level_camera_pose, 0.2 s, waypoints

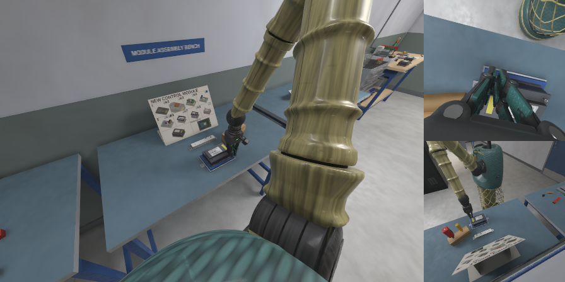R 110 587 559, 1 100 2, -87 2 -49, 8. Base. Head -43 42. Camera 1513, 0 67 74, 100 0 0
R527647390501600502413502451008 B500500500 E500500

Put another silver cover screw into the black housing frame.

R527647390502600502414502450023 E501500
